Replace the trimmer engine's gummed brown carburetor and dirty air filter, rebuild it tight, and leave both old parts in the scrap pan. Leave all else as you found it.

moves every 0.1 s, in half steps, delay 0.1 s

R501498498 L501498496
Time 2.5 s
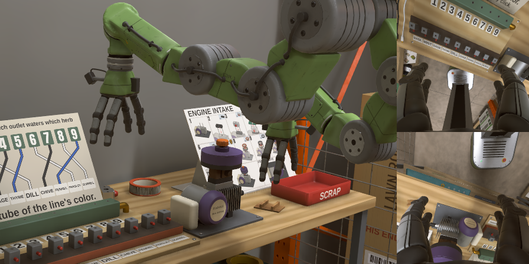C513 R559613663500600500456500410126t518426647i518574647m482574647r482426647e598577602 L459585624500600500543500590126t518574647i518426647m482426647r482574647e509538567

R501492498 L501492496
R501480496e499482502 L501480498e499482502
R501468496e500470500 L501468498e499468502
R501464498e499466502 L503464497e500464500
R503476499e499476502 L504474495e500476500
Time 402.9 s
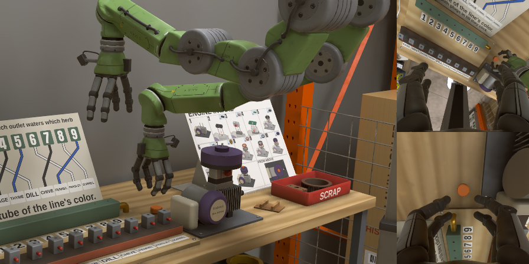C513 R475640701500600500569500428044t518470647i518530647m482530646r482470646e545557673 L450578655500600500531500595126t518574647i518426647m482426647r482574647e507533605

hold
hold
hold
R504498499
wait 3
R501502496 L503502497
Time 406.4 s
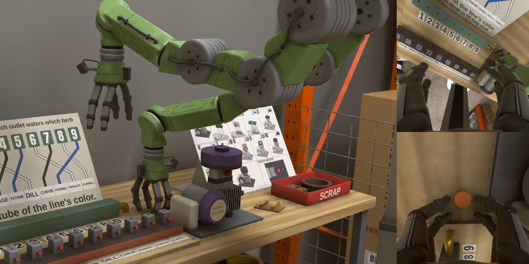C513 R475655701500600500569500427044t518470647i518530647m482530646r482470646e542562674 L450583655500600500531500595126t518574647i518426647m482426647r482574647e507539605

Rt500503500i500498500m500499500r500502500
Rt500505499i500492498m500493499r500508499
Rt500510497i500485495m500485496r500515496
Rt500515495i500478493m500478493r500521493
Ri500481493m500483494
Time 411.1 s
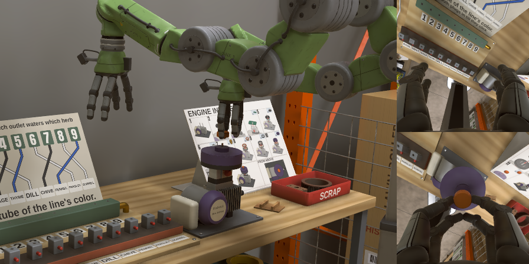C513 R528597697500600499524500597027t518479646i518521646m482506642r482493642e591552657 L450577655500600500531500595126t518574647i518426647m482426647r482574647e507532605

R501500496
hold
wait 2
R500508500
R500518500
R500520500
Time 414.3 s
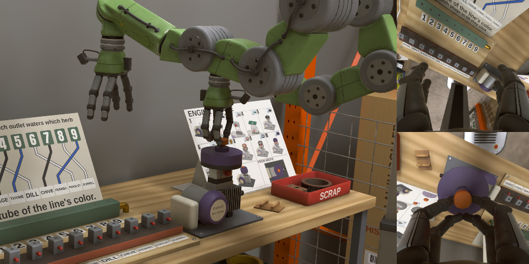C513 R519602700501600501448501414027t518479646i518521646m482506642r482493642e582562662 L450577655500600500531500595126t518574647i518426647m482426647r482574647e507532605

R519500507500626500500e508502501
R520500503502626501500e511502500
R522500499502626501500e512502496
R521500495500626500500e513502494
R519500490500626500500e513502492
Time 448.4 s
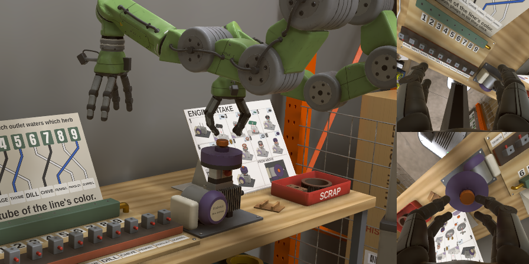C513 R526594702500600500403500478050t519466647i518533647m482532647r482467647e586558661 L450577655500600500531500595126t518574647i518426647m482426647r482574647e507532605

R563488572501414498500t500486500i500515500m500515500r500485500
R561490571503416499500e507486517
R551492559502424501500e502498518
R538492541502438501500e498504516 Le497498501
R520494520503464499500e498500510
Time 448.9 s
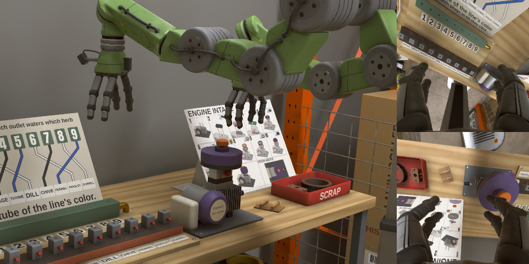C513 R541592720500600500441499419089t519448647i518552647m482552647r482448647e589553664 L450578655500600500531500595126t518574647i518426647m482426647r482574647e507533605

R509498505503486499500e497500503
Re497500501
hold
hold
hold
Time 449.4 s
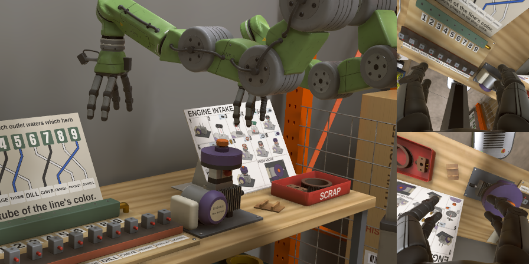C513 R543591723500600500456500410089t519447647i518553647m482552647r482448647e589553665 L450577655500600500531500595126t518574647i518426647m482426647r482574647e507532605

hold
hold
hold
hold
hold
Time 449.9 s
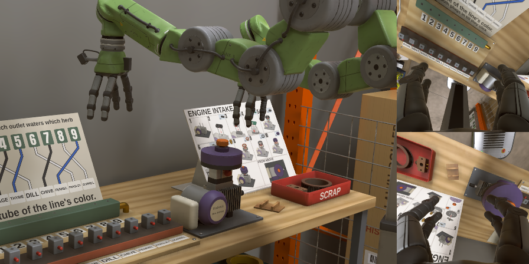C513 R543591723500600500455500411089t519447647i518553647m482552647r482448647e589553665 L450577655500600500531500595126t518574647i518426647m482426647r482574647e507532605

hold
hold
hold
hold
hold
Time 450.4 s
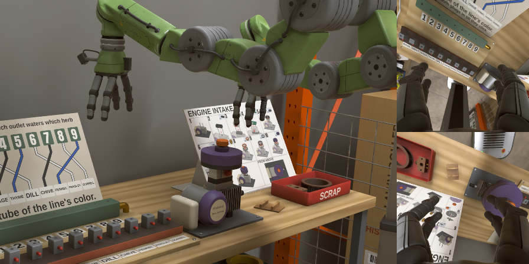C513 R543591723500600501455500411089t519447647i518553647m482552647r482448647e589553665 L450577655500600500531500595126t518574647i518426647m482426647r482574647e507532605

done
